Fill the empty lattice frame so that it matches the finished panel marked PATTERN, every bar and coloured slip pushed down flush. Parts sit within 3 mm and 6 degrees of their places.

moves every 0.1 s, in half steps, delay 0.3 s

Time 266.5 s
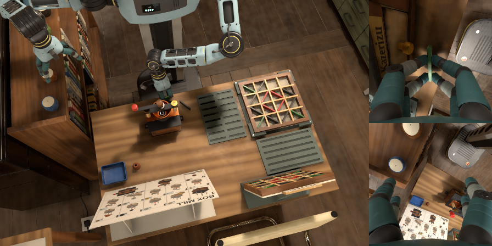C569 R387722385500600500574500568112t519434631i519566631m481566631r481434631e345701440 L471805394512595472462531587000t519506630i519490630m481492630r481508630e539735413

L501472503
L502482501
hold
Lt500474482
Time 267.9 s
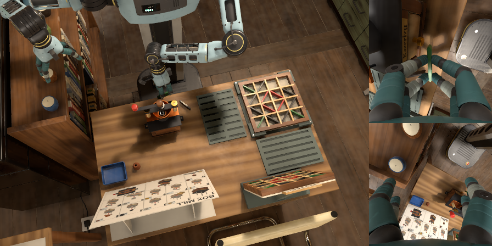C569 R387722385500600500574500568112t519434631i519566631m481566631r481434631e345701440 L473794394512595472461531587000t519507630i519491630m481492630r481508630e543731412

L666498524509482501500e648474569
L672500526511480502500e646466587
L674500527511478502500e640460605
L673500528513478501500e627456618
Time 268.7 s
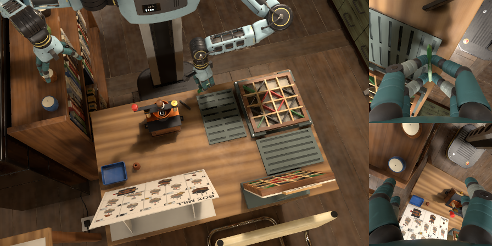C569 R387722385500600500574500568112t519434631i519566631m481566631r481434631e345701440 L522792401514598483445522581000t519506629i519490630m481492630r481508630e584720436

L674498527513474506500
L675498525511474505500
L675498525510476504500
L672500526510476504500
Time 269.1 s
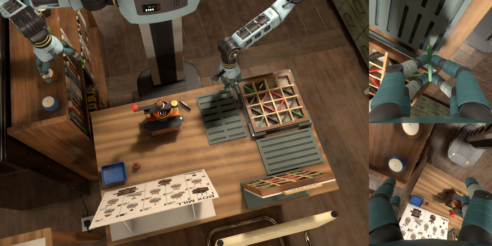C569 R387722386500600500574500568112t519434631i519566631m481566631r481434631e345701440 L551792406513599493433514573000t519506629i519490630m481492630r481508630e596712460

L672500526510478504500
L672500526510480504500
L671502527507482504500
L650512524505486503500
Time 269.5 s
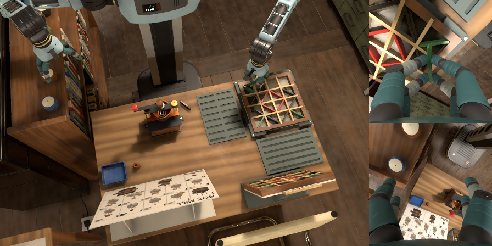C569 R387722386500600500574500568112t519434631i519566631m481566631r481434631e345701440 L579792409510599500424508564000t519506629i519490630m481492630r481508630e597707476

L615530519503490502500
L573536512503494499500
L538528507
L514516504
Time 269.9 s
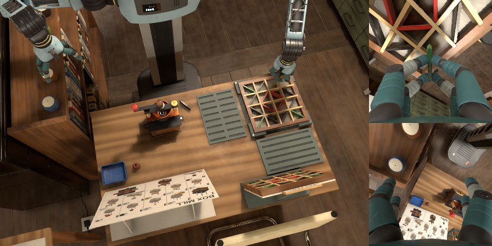C569 R387722386500600500574500568112t519434631i519566631m481566631r481434631e345701440 L604794413507600505418503558000t519506629i519490630m481492630r481508630e597706480

Lt500475484
hold
hold
hold
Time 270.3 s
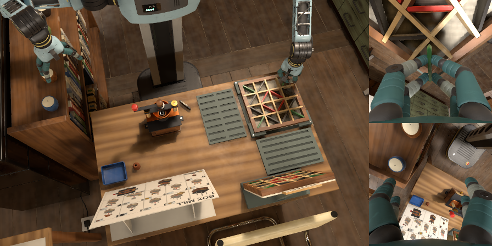C569 R387722385500600500574500568112t519434631i519566631m481566631r481434631e345701440 L609797414507600506418503556000t519506629i519490630m481492630r481508630e597707478

hold
hold
L497498501
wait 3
L497500501
L499504502501498503500
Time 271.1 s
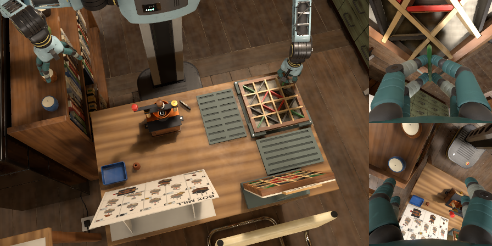C569 R387722386500600500574500568112t519434631i519566631m481566631r481434631e345701440 L609798414508600506418503557000t519506629i519490630m481492630r481508630e597707478

L498508503502498504500
L498512503
L497512501502500504500
L497510498t500476485m500541463r500460465
L498506496
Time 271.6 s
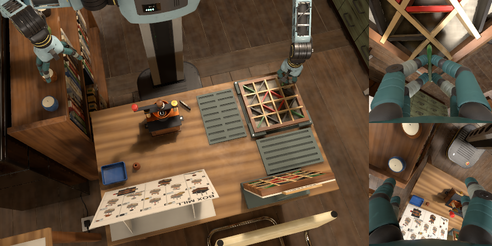C569 R387722386500600500574500568112t519434631i519566631m481566631r481434631e345701440 L608798414506600506417502556000t519506629i519490630m481492630r481508630e597707478

L497504498496500502500
L499502502491500504500
L501502503488500504500
L502502504489500507500
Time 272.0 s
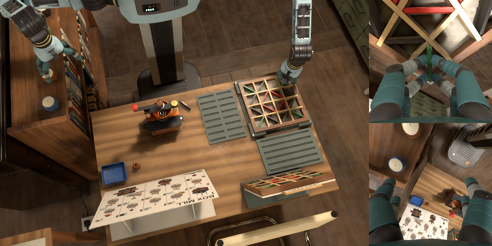C569 R387722385500600500574500568112t519434631i519566631m481566631r481434631e345701440 L608800414505600507417500556000t519507629i519491630m481492630r481508630e597708476

L501502503
L501502503495500504500
hold
hold
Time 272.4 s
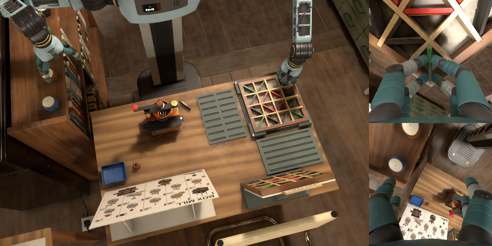C569 R387722386500600500574500568112t519434631i519566631m481566631r481434631e345701440 L608801414501600501417500556000t519507629i519491630m481492630r481508630e597707479

hold
Lt500481490i500534476m500534475r500467476
Lt500493497i500513494m500513494r500487494
L501498503t500501500i500499500m500499500r500501500
Lt500503500i500497500m500497500r500503500
Lt500505500i500495500m500495500r500505500
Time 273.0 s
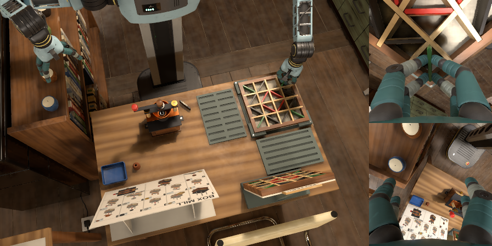C569 R387722385500600500574500568112t519434631i519566631m481566631r481434631e345700440 L608801414501600500417500556000t519507630i519490630m481492630r481508630e597707479

Lt500507500i500494500m500494500r500507500
Lt500506501m500494500
Li500498500m500497500
hold
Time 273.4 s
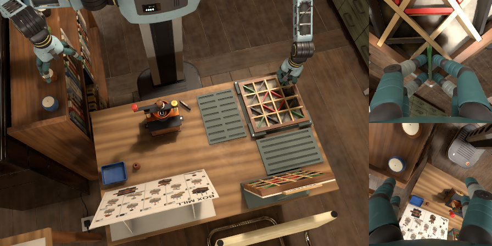C569 R387722385500600500574500568112t519434631i519566631m481566631r481434631e345701440 L608801414501600500417500556009t519511630i519486630m481487631r481512631e597707479

hold
L499498502
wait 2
L500488500
L502482497
L508482486
L516490477499500502500
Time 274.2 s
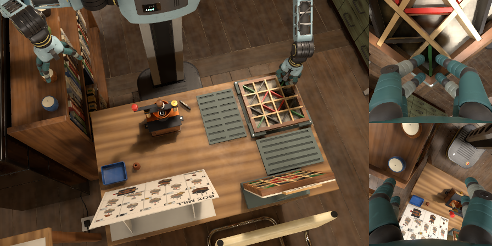C569 R387722385500600500574500568112t519434631i519566631m481566631r481434631e345701440 L608801414501600500417500556017t519516631i519483631m481483631r481517631e597707479

L515504479
L510516487
L503520495
L500516500
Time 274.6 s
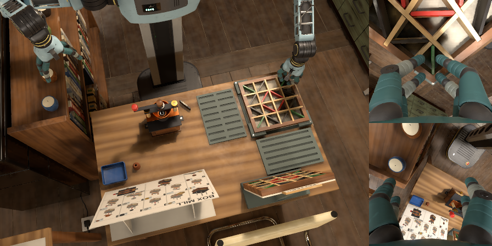C569 R387722386500600500574500568112t519434631i519566631m481566631r481434631e345701440 L609798412500600500417500556017t519516631i519483631m481483631r481517631e597707478

L499510502
Lt500501500
hold
Lm500500501
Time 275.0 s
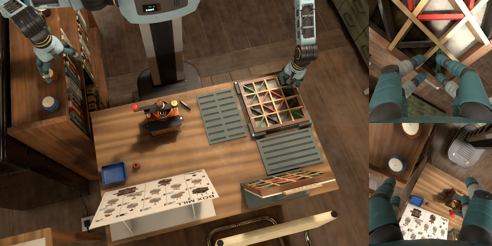C569 R387722386500600500574500568112t519434631i519566631m481566631r481434631e345700440 L611801410500600500417500556017t519516631i519483631m481484631r481517631e597709476

Lr500500501
hold
L499498502t499501501
L494482501t499501501
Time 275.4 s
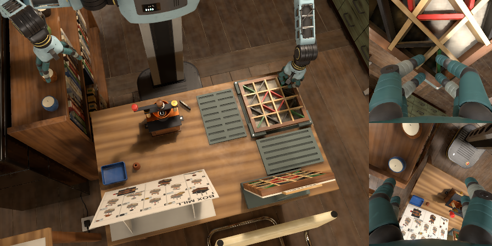C569 R387722386500600500574500568112t519434631i519566631m481566631r481434631e345700440 L611801410500600500417500556017t519516631i519483631m481484631r481516631e597709476

L470466496498508499500
L428456487496520495500
L383460480494536494500t501497499i500502500m500504499r500496499
L352474473491550492500t501493497i500508497m500511496r500490496
L336488470489562491500t501497499i500502500m500505499r500496499
